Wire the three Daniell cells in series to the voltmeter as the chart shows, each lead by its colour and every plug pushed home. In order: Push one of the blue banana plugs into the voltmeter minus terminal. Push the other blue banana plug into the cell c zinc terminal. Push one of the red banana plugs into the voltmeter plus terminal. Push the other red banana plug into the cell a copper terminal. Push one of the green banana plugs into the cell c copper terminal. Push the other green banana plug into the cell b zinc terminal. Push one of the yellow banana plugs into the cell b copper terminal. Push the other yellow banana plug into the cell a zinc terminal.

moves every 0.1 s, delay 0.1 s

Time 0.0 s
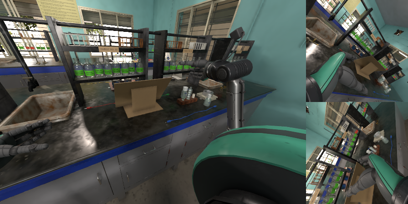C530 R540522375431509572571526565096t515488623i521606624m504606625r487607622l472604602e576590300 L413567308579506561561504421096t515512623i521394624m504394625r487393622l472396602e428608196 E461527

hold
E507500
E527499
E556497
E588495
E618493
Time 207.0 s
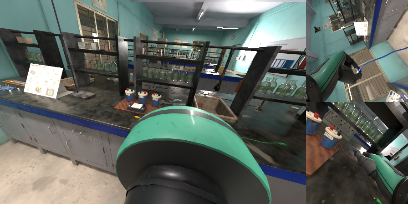C527 R547599416511591540524458588000t564596580i523580605m505584611r486578606l469569591e537606302 L355500234406534494507501400001t515465624i516442625m507455564r490458557l478458552e410543159 E425526

hold
hold
hold
hold
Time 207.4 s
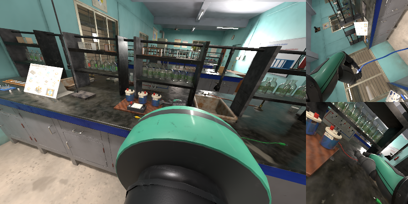C527 R547599416511591540524458588000t564596580i523580605m505584611r486578606l469569591e537606302 L355500234406534494507501400001t515465624i516442625m507455564r490458557l478458552e410543159 E425526

hold
hold
hold
hold
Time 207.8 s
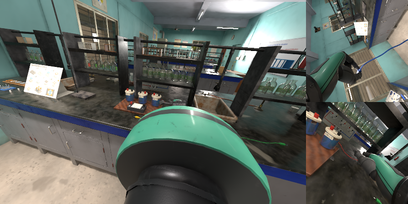C527 R547599416511591540524458588000t564596580i523580605m505584611r486578606l469569591e537606302 L355500234406534494507501400001t515465624i516442625m507455564r490458557l478458552e410543159 E425526

hold
hold
hold
hold
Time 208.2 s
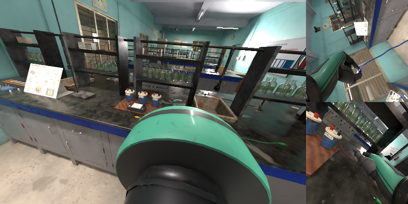C527 R547599416511591540524458588000t564596580i523580605m505584611r486578606l469569591e537606302 L355500234406534494507501400001t515465624i516442625m507455564r490458557l478458552e410543159 E425526

hold
B501498500
B503488500
B506476500
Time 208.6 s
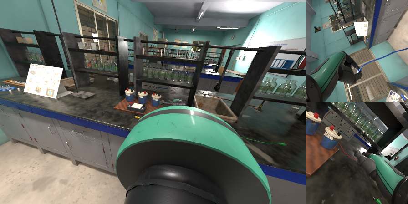C527 R547598416511591540524458588000t564596580i523580605m505584611r486578606l469569591e537606302 L355500234406534494507501400001t515465624i516442625m507455564r490458557l478458552e410543159 E425526

B507469500
B506475500
hold
hold
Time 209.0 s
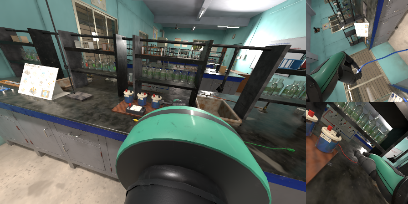C527 R547600415511591539524459588000t564596580i523580605m505584611r486578606l469569591e537606298 L356500234406534494507500400001t515465624i516442625m507455564r490458557l478458552e410543155 E425526

R500491490
hold
hold
hold
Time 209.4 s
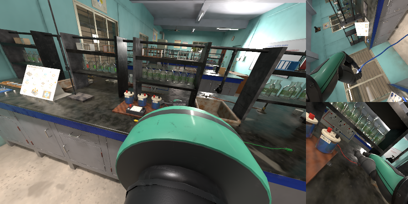C527 R547598416511591541524458588000t564596580i523580605m505584611r486578606l469569591e538606303 L355500234406534494507501400001t515465624i516442625m507455564r490458557l478458552e410543160 E425526

hold
hold
hold
hold
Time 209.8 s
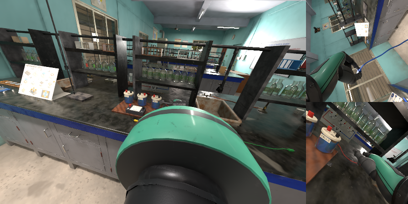C527 R547599416511591540524458588000t564596580i523580605m505584611r486578606l469569591e537606302 L356500234406534494507500400001t515465624i516442625m507455564r490458557l478458552e410543159 E425526

hold
hold
hold
hold
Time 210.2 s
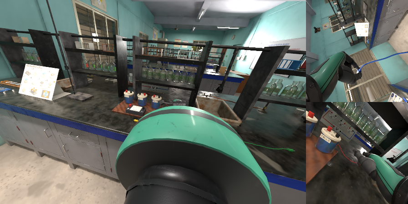C527 R547599416511591540524459588000t564596580i523580605m505584611r486578606l469569591e537606301 L355500234406534494507500400001t515465624i516442625m507455564r490458557l478458552e410543158 E425526

hold
hold
hold
hold
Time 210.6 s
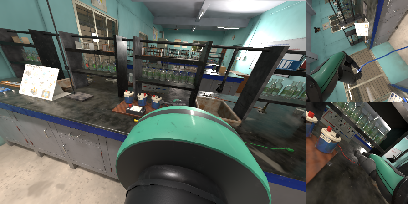C527 R547599416511591540524458588000t564596580i523580605m505584611r486578606l469569591e537606302 L355500234406534494507501400001t515465624i516442625m507455564r490458557l478458552e410543159 E425526

hold
hold
hold
hold
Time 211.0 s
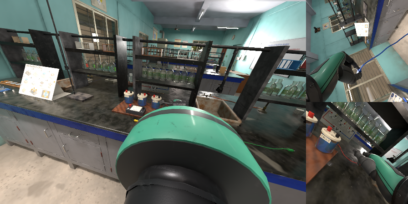C527 R547599416511591540524458588000t564596580i523580605m505584611r486578606l469569591e537606302 L355500234406534494507501400001t515465624i516442625m507455564r490458557l478458552e410543159 E425526

hold
hold
hold
hold
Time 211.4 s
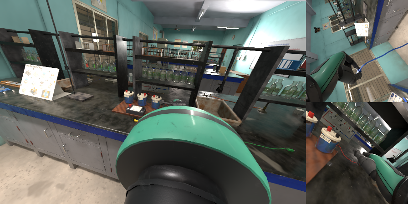C527 R547599416511591540524458588000t564596580i523580605m505584611r486578606l469569591e537606302 L355500234406534494507501400001t515465624i516442625m507455564r490458557l478458552e410543159 E425526

hold
hold
R502508509502500500500
R505517518504500499500
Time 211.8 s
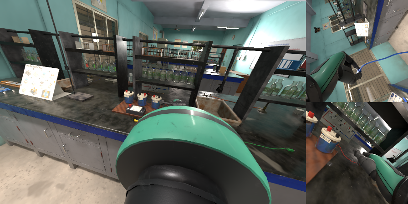C527 R547599416511591540524458588000t564596580i523580605m505584611r486578606l469569591e537606302 L355500234406534494507501400001t515465624i516442625m507455564r490458557l478458552e410543159 E425526

R508526529506500498500
R509529536507500498500
R510529543507500499500
R510526547506500499500
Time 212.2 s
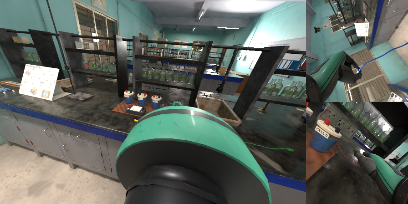C527 R551609429513587547523451584000t564596580i523580605m505584611r486578606l469569591e536606305 L355500234406534494507501400001t515465624i516442625m507455564r490458557l478458552e410543159 E425526

R511521551
R511518552502500499500
R510514550
R509511545
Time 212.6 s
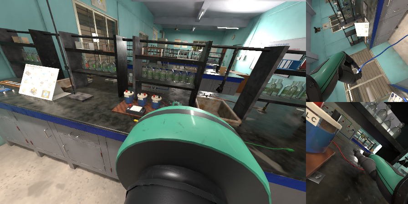C527 R555618449513586550522448583000t564596580i523580605m505584611r486578606l469569591e535599319 L356500234406534494507501400001t515465624i516442625m507455564r490458557l478458552e410543159 E425526

R508507536
R506504527
R505502520501500500500
R504500515
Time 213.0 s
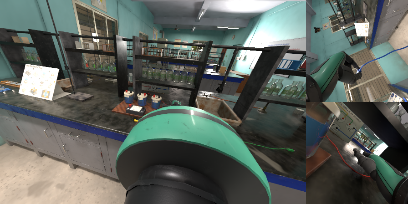C527 R558622463514585550522448582000t564596580i523580605m505584611r486578606l469569591e533585335 L355500234406534494507501400001t515465624i516442625m507455564r490458557l478458552e410543159 E425526

R503499508
hold
hold
hold
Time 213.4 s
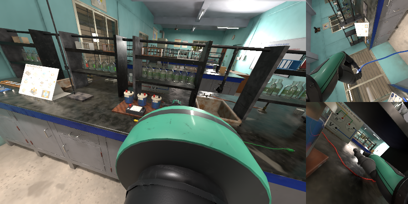C527 R559622466514585551522447582000t564596580i523580605m505584611r486578606l469569591e533577341 L355500234406534494507501400001t515465624i516442625m507455564r490458557l478458552e410543159 E425526

hold
hold
R500500500
R500501499499500500500
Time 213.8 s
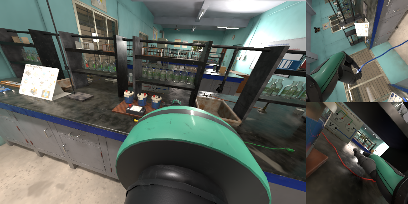C527 R559622466514585551522447582000t564596580i523580605m505584611r486578606l469569591e533577341 L355500234406534494507501400001t515465624i516442625m507455564r490458557l478458552e410543159 E425526

R499503498498500500500
R499504497497500501500
R499505497497500501500
R500504497497500501500
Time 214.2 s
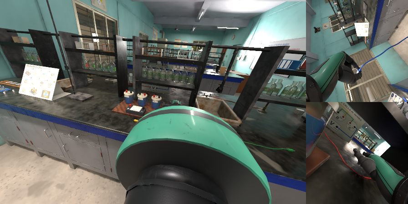C527 R559623465513587548523450584000t564596580i523580605m505584611r486578606l469569591e533577341 L355500234406534494507501400001t515465624i516442625m507455564r490458557l478458552e410543159 E425526

R500504497497500501500
R500504497497500501500
R499504497497500500500
R499504497497500500500
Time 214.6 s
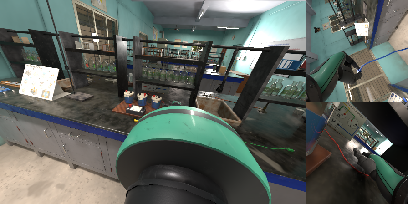C527 R559625464512589545523454586000t564596580i523580605m505584611r486578606l469569591e533577341 L355500234406534494507501400001t515465624i516442625m507455564r490458557l478458552e410543159 E425526

R499505497497500501500
R500505497497500501500
R500504497497500501500
R499504497497500501500
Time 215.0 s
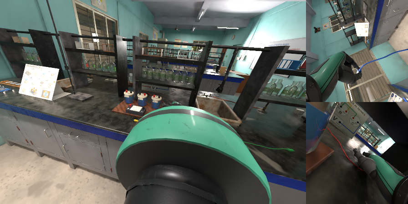C527 R558627463511590541523457587000t564596580i523580605m505585611r486578606l469569591e533577341 L355500234406534494507501400001t515465624i516442625m507455564r490458557l478458552e410543159 E425526

R500499501500500500500
Rm499497500
hold
R500500500m500499500
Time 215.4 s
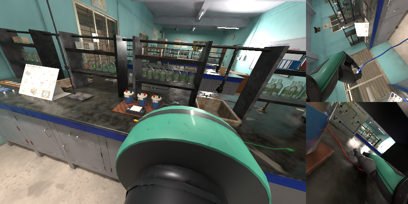C527 R558627463511591541524458587000t564596580i523580605m505584611r486578606l469569591e533577341 L355500234406534494507501400001t515465624i516442625m507455564r490458557l478458552e410543159 E425526

hold
hold
hold
hold
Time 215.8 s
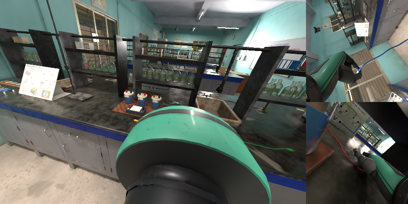C527 R558627463511591541524458587000t564596580i523580605m505584611r486578606l469569591e533577341 L355500234406534494507501400001t515465624i516442625m507455564r490458557l478458552e410543159 E425526

Rm500499501
hold
hold
hold
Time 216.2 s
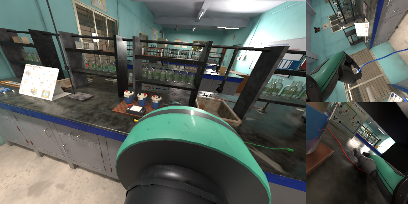C527 R558627463511591541523457587000t564596580i523580605m505584611r486578606l469569591e533577341 L355500234406534494507501400001t515465624i516442625m507455564r490458557l478458552e410543159 E425526

hold
hold
R500501500499500500500
hold
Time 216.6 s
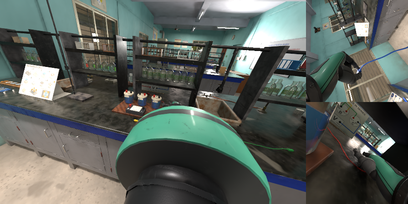C527 R558627463511591541523457587000t564596580i523580605m505584611r486578606l469569591e533577341 L355500234406534494507501400001t515465624i516442625m507455564r490458557l478458552e410543159 E425526

R500501499
R500502497
R499502494m500500499
R498502490
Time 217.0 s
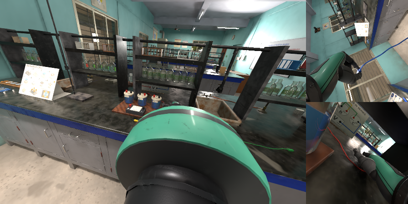C527 R558627462511591541523458588000t564596580i523580605m505585612r486578606l469569591e533577340 L355500234406534494507501400001t515465624i516442625m507455564r490458557l478458552e410543159 E425526

R497502486m500498499
R497502483
R497502481
R496502478
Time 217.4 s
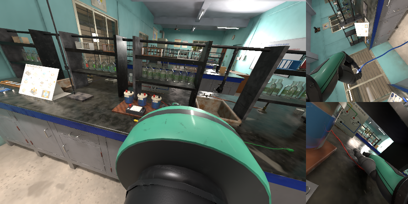C527 R557627457511591541523458588000t564596580i523580605m505585610r486578606l469569591e535586334 L355500234406534494507501400001t515465624i516442625m507455564r490458557l478458552e410543159 E425526

R495502475m500498501
R495502473
R495503472m500497501
R495503471
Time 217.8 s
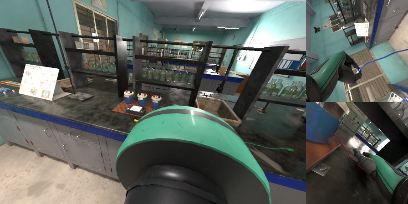C527 R555627447511590541523457587000t564596580i523580605m505586611r486578606l469569591e535595323 L355500234406534494507501400001t515465624i516442625m507455564r490458557l478458552e410543159 E425526

R494503471
R494503471m499496500
R494503471
R495503471m500495500
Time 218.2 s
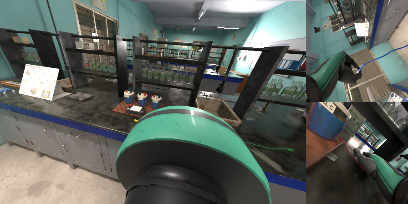C527 R553627435511590541523457587000t564596580i523580605m504586611r486578606l469569591e535603312 L355500234406534494507501400001t515465624i516442625m507455564r490458557l478458552e410543159 E425526

R495503471
R495503471
R494504471
R494503471m500496499
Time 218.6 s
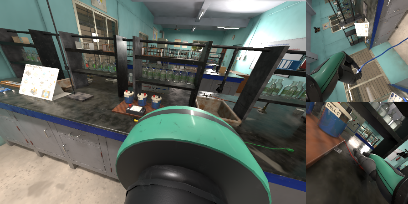C527 R550626424512590541523457587000t564596580i523580605m505585611r486578606l469569591e535607301 L355500234406534494507501400001t515465624i516442625m507455564r490458557l478458552e410543159 E425526

R494503471
R494503471
R495503472m500496500
R495503473
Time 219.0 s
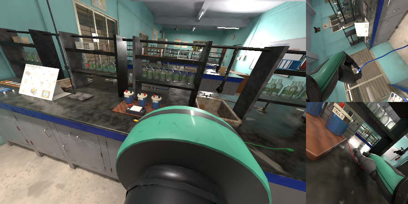C527 R548626412512590541523457587000t564596580i523580605m505584610r486578606l469569591e533610290 L355500234406534494507501400001t515465624i516442625m507455564r490458557l478458552e410543159 E425526

R495503475
R495503477m500497501
R496503481
R497503486
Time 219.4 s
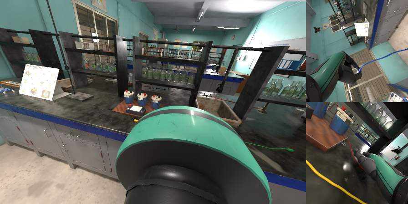C527 R546626403512590541523457587000t564596580i523580605m505584611r486578606l469569591e532611281 L355500234406534494507501400001t515465624i516442625m507455564r490458557l478458552e410543159 E425526

R498503491
R499503495
hold
hold
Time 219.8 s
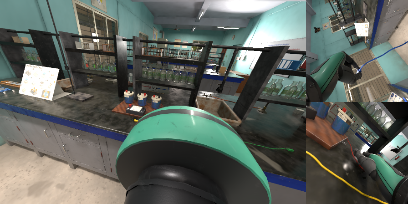C527 R545626400511590541523457587000t564596580i523580605m505585611r486578606l469569591e531612277 L355500234406534494507501400001t515465624i516442625m507455564r490458557l478458552e410543159 E425526

Rm501496500
hold
hold
hold
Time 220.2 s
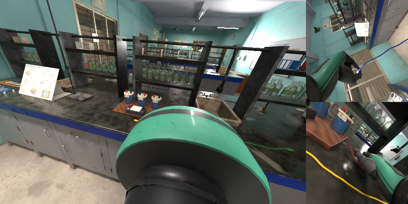C527 R545626400511590541523457587000t564596580i523580605m505585611r486578606l469569591e531612277 L355500234406534494507501400001t515465624i516442625m507455564r490458557l478458552e410543159 E425526

hold
Rm500496499
Rm499496499
hold
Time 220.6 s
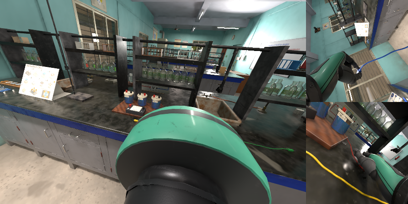C527 R545626400511591541523458587000t564596580i523580605m505584611r486578606l469569591e531612277 L355500234406534494507501400001t515465624i516442625m507455564r490458557l478458552e410543159 E425526

hold
Rm500496500
R500503500499500501500
Rr501500500
